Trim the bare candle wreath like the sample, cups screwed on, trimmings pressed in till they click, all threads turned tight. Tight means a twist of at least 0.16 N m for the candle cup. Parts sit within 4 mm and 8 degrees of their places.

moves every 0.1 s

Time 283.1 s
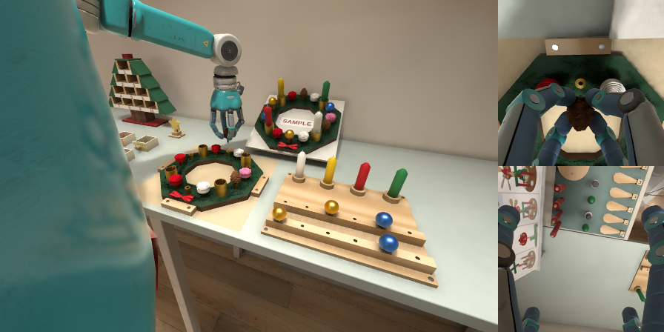C531 R629476233501600500445500584126t500427623i572500623m500572623r428500623e605442168 L488558393500600500593500536019t500515623i516500623m500483623r484500623e430484354 E557531

L499523500
L500516499
L500508499
L499503500
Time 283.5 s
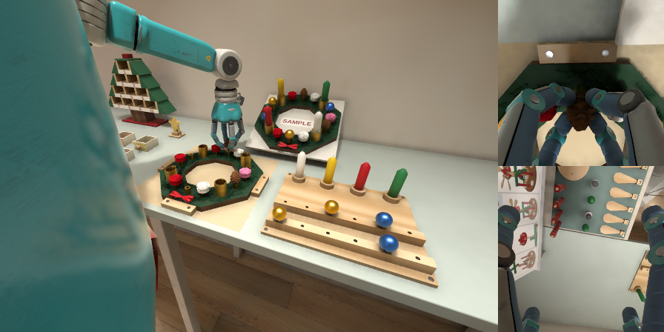C531 R629476233501600500445500584126t500427623i572500623m500572623r428500623e605442168 L488566393500600500593500536019t500515623i516500623m500483623r484500623e432488353 E557531

hold
hold
hold
L500499499
L500501499
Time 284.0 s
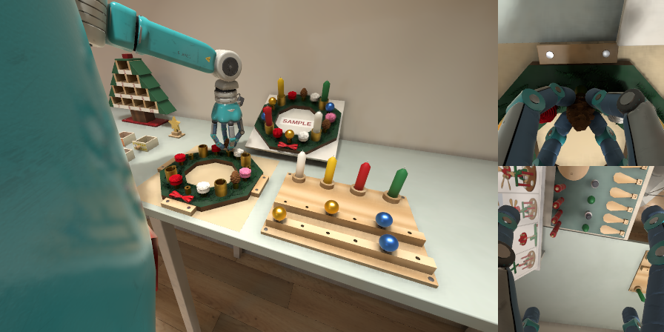C531 R629476233501600500445500584126t500427623i572500623m500572623r428500623e605442168 L488567393500600500593500536019t500515623i516500623m500483623r484500623e432489353 E557531

L500503499
L499504500
L499504500
L499503499
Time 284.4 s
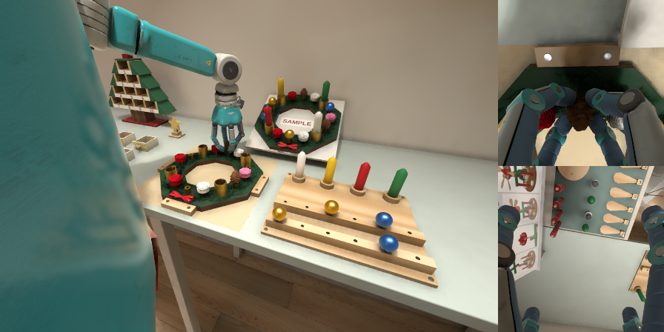C531 R629476233501600500445500584126t500427623i572500623m500572623r428500623e605442168 L488569393500600500593500536019t500515623i516500623m500483623r484500623e432490353 E557531

L499503499
L499505499
L499505499
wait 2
L499503499t500493497i491500496m500510496r509500496
L499502499t500501500i499500500m500501500r501500500
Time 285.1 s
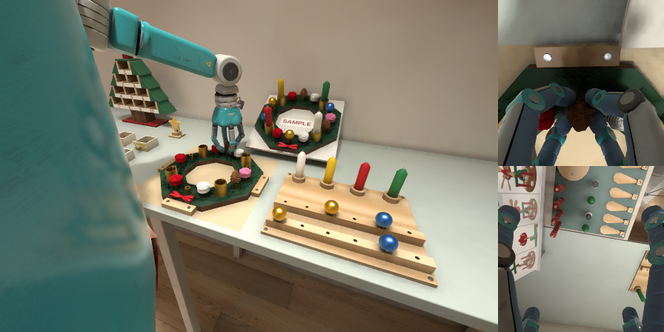C531 R629477235501600500444500583126t500427623i572500623m500572623r428500623e605444169 L486570393500600501593500537020t500515623i516500623m500482623r483500623e431492353 E557531

L499500499t500501500i501500500m500499500r499500500
L499498499t500503500i502500500m500498500r497500500
L499493499t500503500i503500500m500497500r496500500
L500487499t500508500i507500500m500493500r493500500
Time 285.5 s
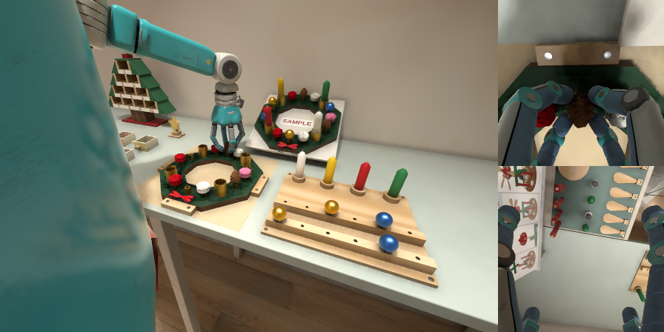C531 R629476233501600500445500584126t500427623i572500623m500572623r428500623e605442168 L488568392500600500593500536026t500519624i520500623m500479624r480500623e432489353 E557531

L503478496m500495500r495500500
L508473491i504500500
L516473481500501500500
L525475471
